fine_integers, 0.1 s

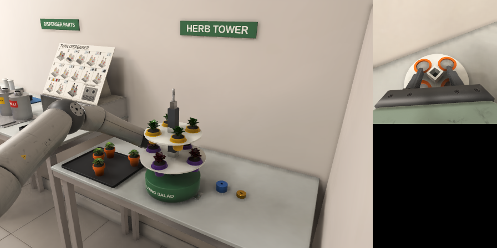R 870 51 21, 79 -36 -50, -42 -91 0, 59. Base. Camera -58 -470 560, 82 45 -35, 49 -87 2
86993,5081,2142,24930,-5541,14368,5947,0,0,0

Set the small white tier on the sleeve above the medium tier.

86990,5073,2142,24984,-5443,14394,1947,0,-18,0
